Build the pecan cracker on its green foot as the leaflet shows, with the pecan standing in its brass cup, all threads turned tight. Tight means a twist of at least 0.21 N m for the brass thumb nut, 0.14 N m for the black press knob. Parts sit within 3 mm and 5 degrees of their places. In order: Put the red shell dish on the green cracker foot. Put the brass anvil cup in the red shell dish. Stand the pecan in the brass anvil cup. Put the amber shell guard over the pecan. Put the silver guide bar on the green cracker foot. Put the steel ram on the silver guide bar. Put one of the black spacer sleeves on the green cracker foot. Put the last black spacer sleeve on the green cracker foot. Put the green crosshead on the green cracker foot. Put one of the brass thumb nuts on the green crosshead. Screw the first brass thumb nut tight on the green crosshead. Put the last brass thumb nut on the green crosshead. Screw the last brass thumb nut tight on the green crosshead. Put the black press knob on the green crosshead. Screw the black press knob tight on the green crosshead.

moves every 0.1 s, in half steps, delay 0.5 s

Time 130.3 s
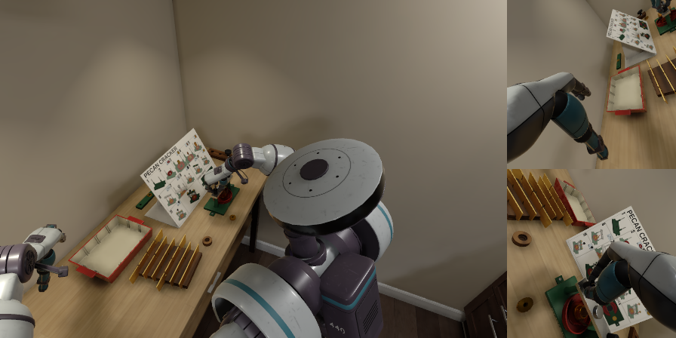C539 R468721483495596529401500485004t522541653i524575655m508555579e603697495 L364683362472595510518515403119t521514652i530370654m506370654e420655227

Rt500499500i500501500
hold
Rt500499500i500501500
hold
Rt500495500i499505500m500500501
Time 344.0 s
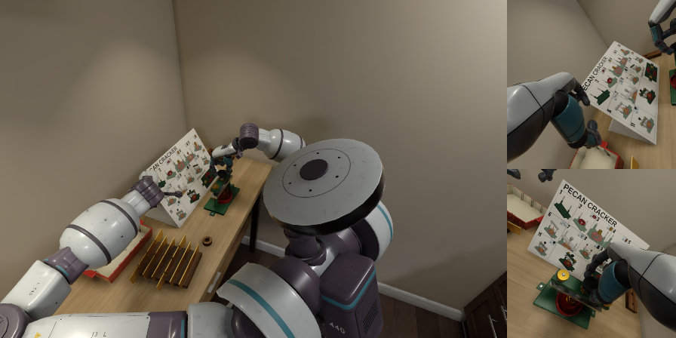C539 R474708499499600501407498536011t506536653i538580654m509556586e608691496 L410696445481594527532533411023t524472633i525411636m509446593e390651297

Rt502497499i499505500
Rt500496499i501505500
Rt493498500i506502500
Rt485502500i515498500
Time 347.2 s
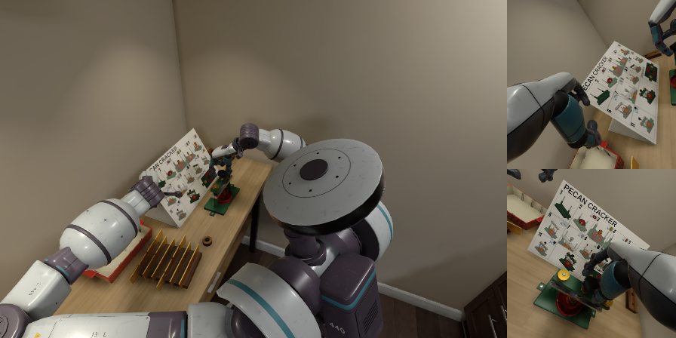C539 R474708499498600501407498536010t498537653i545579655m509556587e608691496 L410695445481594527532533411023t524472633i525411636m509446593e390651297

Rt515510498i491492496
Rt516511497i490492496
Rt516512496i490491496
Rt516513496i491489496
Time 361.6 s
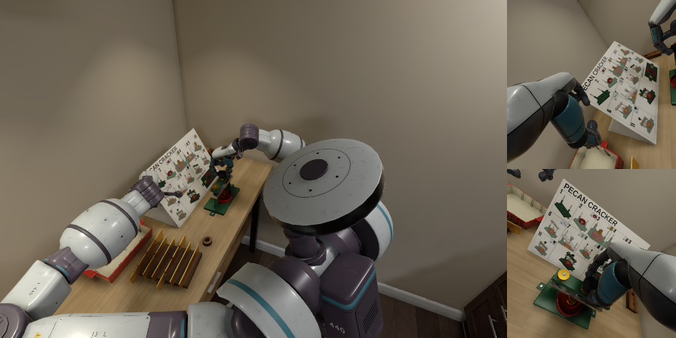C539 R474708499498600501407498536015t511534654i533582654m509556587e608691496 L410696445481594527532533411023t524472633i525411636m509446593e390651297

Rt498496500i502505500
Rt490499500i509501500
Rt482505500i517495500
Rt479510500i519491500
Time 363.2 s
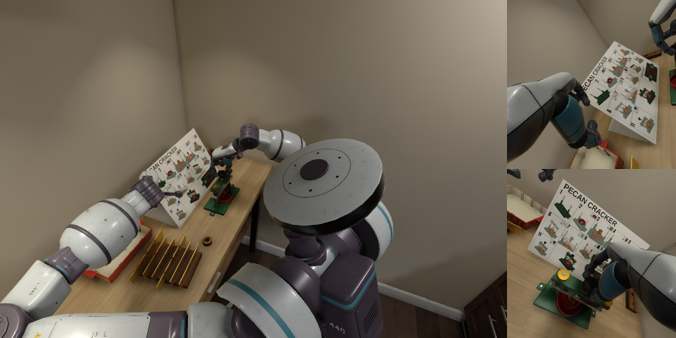C539 R474708499498600501407498536007t504539654i541576655m509556587e608691496 L410695445481594527532533411023t524472633i525411636m509446593e390651297

Ri495487497
Rt505499499i496503500
Rt502496499i498505500
Rt500496499i501505500
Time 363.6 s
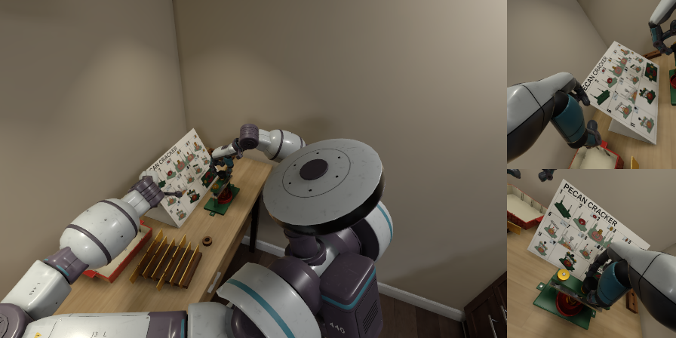C539 R474708499498600501407498536016t513533653i531583654m509556587e608691496 L410696445481594527532532411023t524472633i525411636m509446593e390651297

Rt494498500i507503500
Rt485502500i514498500
Rt479508500i519492500
Rt482511500i517489500
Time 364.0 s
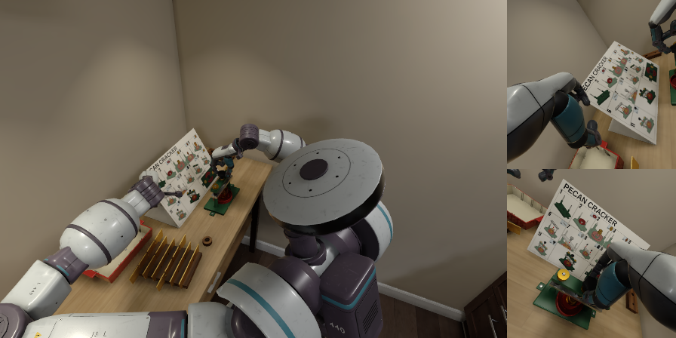C539 R474708499498600501407498536020t521530653i523586654m509556587e608691496 L410695445481594527532533411023t524472633i525411636m509446593e390651297

Rt492512500i508489499
Rt504514500i498488498
Rt511515499i491486496
Rt514511500i492489497
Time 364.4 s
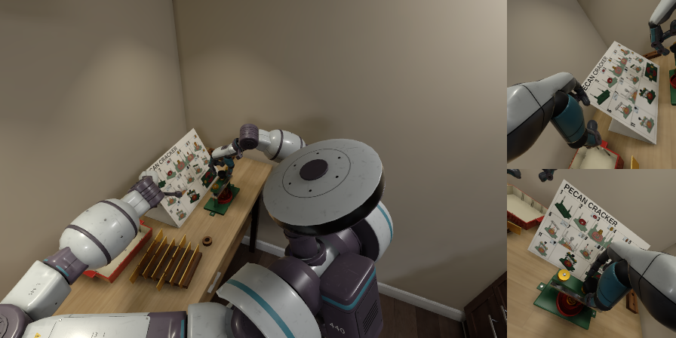C539 R474708499498600501407498536023t512529653i533589655m509556587e608691496 L410696445481594527532533411023t524472633i525411636m509446593e390651297

Rt514509500i494491498
Rt514508499i494492497
Rt514509498i492492497
Rt515510497i491492496
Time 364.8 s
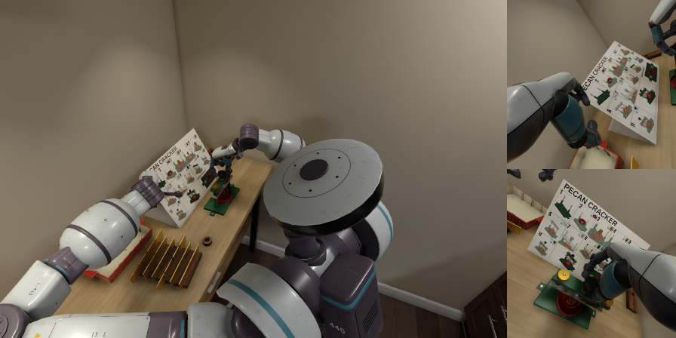C539 R474708499498600501407498536005t500540653i543575654m509556587e608691496 L410695445481594527532533411023t524472633i525411636m509446593e390651297

Rt516511497i490492496
Rt516513496i491490496
Rt516514496i492489496
Rt513516496i494488497
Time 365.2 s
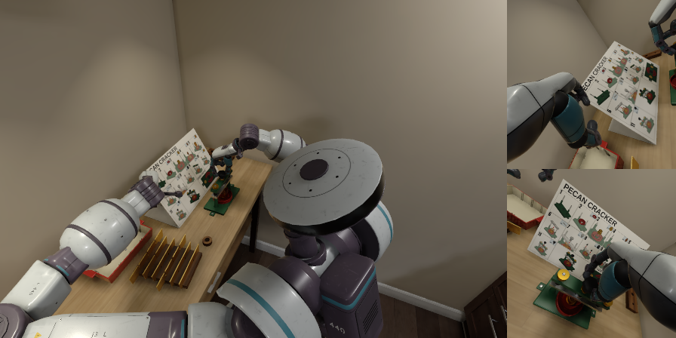C539 R474708499498600501407498536008t504538654i540577654m509556587e608691496 L410695445481594527532533411023t524472633i525411636m509446593e390651297

Rt506500499i495502500
Rt503498499i498504500
Rt501496499i499506500
Rt497497500i503504500
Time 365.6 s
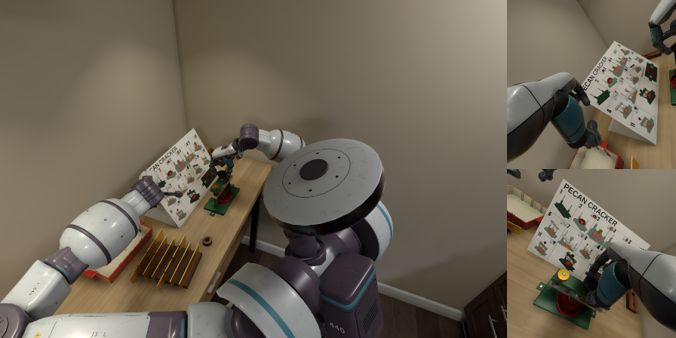C539 R474708499498600501407498536017t514532653i529583654m509556587e608691496 L410696445481594527532532411023t524472633i525411636m509446593e390651297

R500502500t489500500i511500500
Rt481506500i518494500
Rt480511500i519490500
Rt488511500i512489500
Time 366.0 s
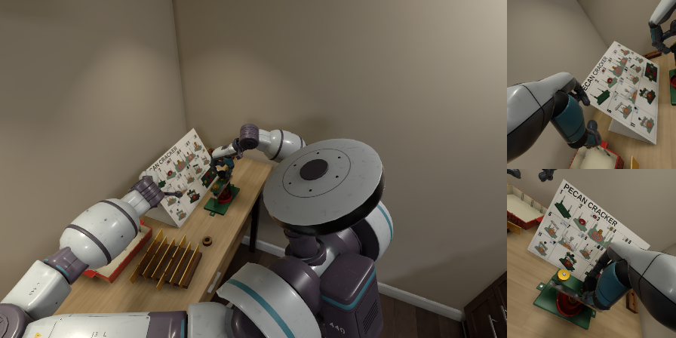C539 R474708499498600501407498536022t521530653i523588654m509556587e608691496 L410695445481594527532533411023t524472633i525411636m509446593e390651297

Rt499512500i501488499
Rt509514499i494486497
Rt512516499i491486496
Rt514510500i494491497
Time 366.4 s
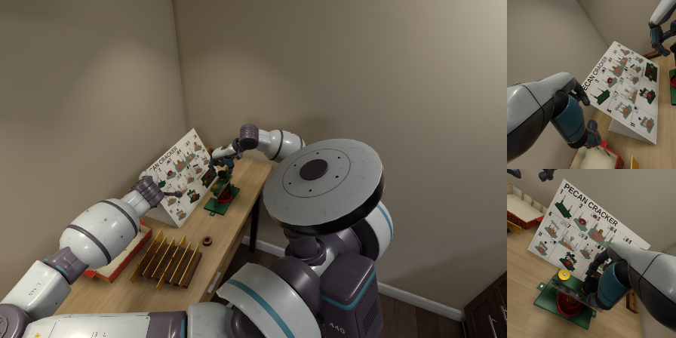C539 R474708499498600501407498536020t507530653i538587655m509556587e608692496 L410696445481594527532533411023t524472633i525411636m509446593e390651297

Ri493492497
Rt515509499i493492497
R498500500t515510497i491492496
Rt517510497i491492496
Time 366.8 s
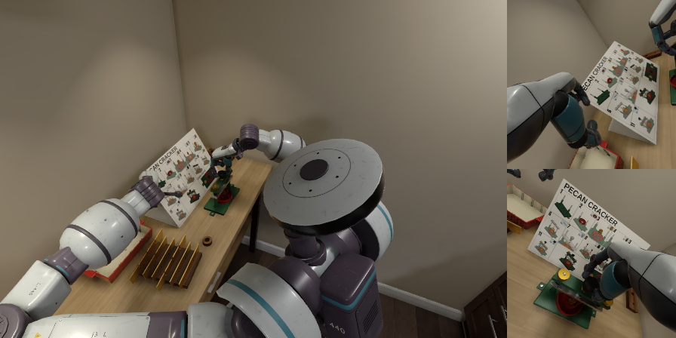C539 R474708499498600501407498536005t501540653i543575654m509556587e608691496 L411695445481594527532533411023t524472633i525411636m509446593e390651297

Rt517512496i490491496
Rt516514496i491489496
Rt514515496i493488497
Ri496487497
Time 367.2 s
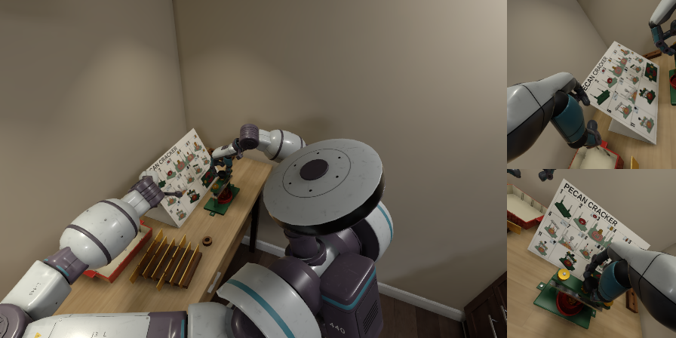C539 R474708499498600501407498536009t505537654i539578655m509556587e608691496 L410695445481594527532533411023t524472633i525411636m509446593e390651297

Rt504499499i497503500
Rt501496499i498506500
Rt499496500i501505500
Rt492498500i508502500
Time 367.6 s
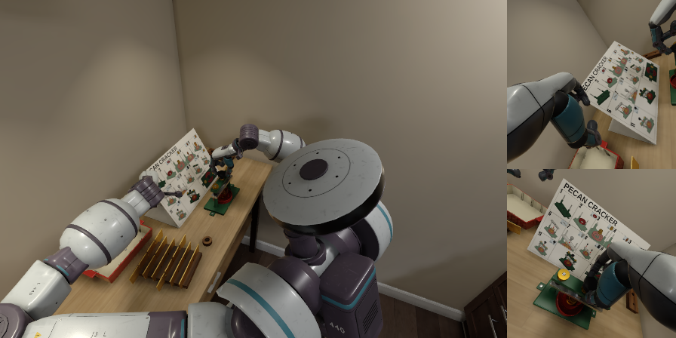C539 R474709499498600501407498536018t517532653i527584654m509556587e608692496 L410696445481594527532532411023t524472633i525411636m509446593e390651297

Rt484503500i516497500
Rt479509500i519491500
Rt484512500i515489500
Rt495512500i506489499
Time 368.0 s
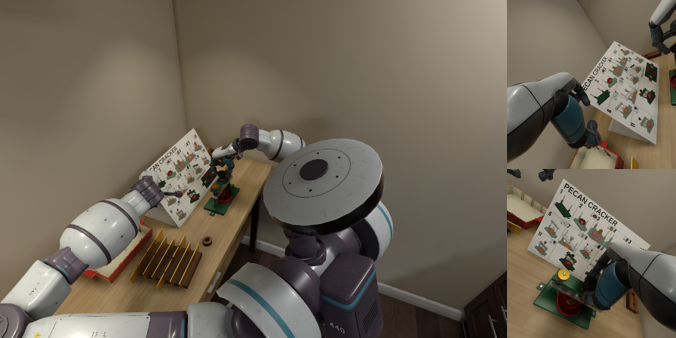C539 R474708499498600501407498536023t522529653i523589655m509556587e608692496 L410695445481594527532533411023t524472633i525411636m509446593e390651297

Rt506514499i496487497
Rt512515499i492485496
Rt514510500i493490498
Ri493492498
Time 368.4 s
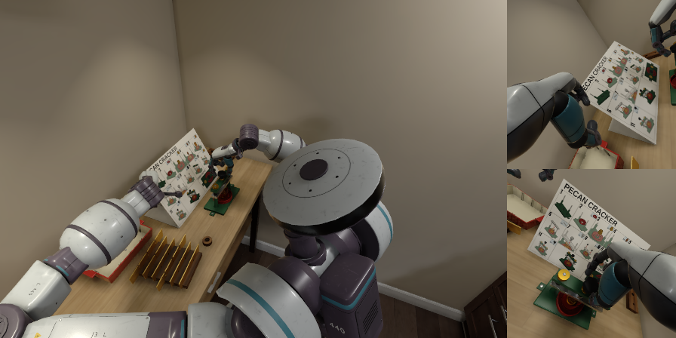C539 R474708499498600501407498536018t503532653i541584655m509556587e608692496 L410696445481594527532533411023t524472633i525411636m509446593e390651297

Rt514509499i492492497
Rt515510498i492492496
Rt516510497i492492496
Rt517512496i491491496
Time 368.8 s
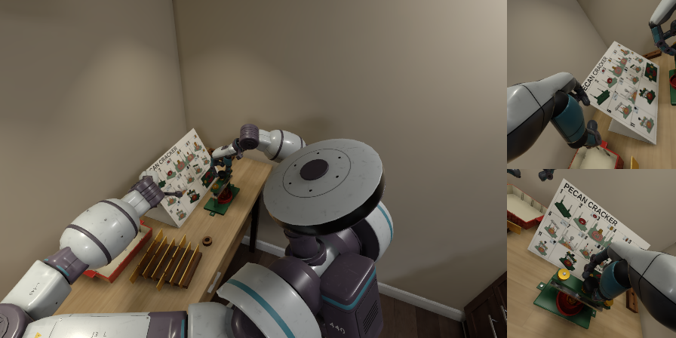C539 R474708499498600501407498536004t501540653i543574654m509556587e608692496 L411695445481594527532533411023t524472633i525411636m509446593e390651297

Rt516513496i491490496
Rt515515496i492489496
Ri494487496
Rt505500499i495502500
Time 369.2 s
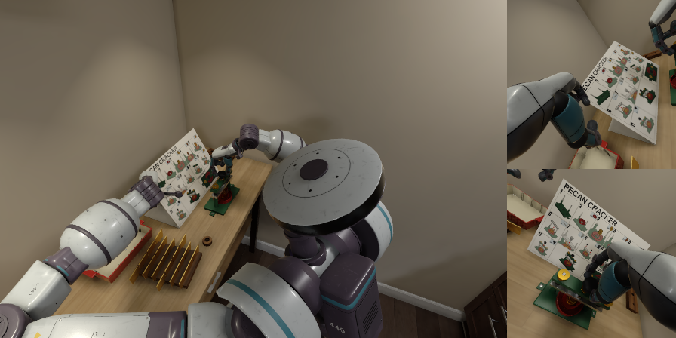C539 R474708499498600501407498536011t506535654i537579654m509556587e608691496 L410696445481594527532533411023t524472633i525411636m509446593e390651297

Rt502497499i498505500
Rt501496499i500506500
Rt496497500i505503500
Rt487501500i513499500
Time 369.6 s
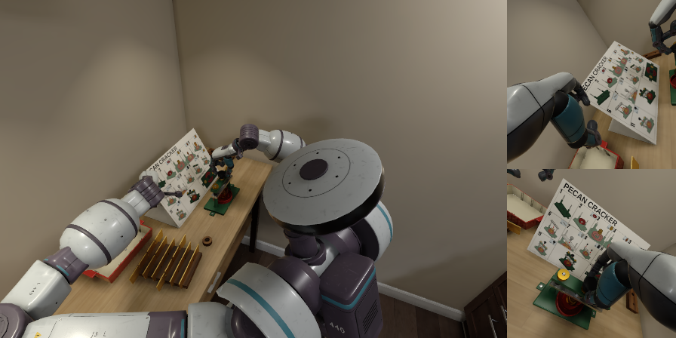C539 R474709499498600501407498536018t517532653i527584654m509556587e608692496 L410696445481594527532532411023t524472633i525411636m509446593e390651297

Rt480507500i519493500
Rt480511500i518490500
Rt490512500i510489500
Rt502513500i499488499
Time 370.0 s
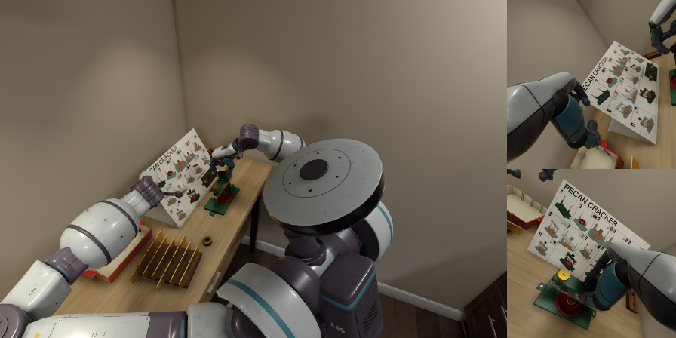C539 R474708499498600501407498536024t521528653i523590654m509556587e608692496 L410695445481594527532533411023t524472633i525411636m509446593e390651297

Rt511515499i492485497
Rt512515499i491486496
Rt514509500i494491497
Rt514509500i493492497
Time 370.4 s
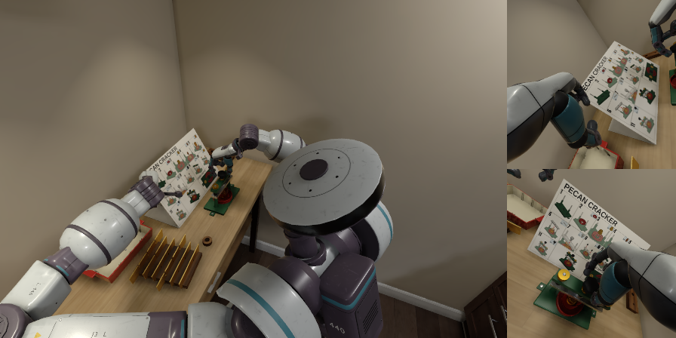C539 R474708499498600501407498536014t499534653i544582655m509556587e608692496 L410696445481594527532533411023t524472633i525411636m509446593e390651297

Rt515509498i492492496
Rt515509497i491492496
Rt517510497i491491496
Rt517512496i491490496
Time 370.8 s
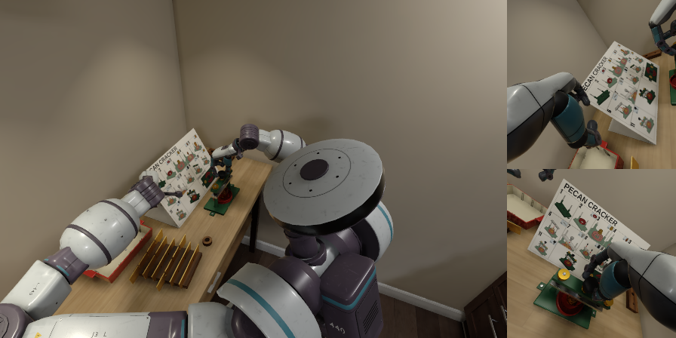C539 R474708499498600501407498536004t501541653i542575654m509556587e608692496 L411695445481594527532533411023t524472633i525411636m509446593e390651297

Rt516514496i492489496
Rt514516495i494488496
Rt511516496i496487497
Rt503498499i497504500
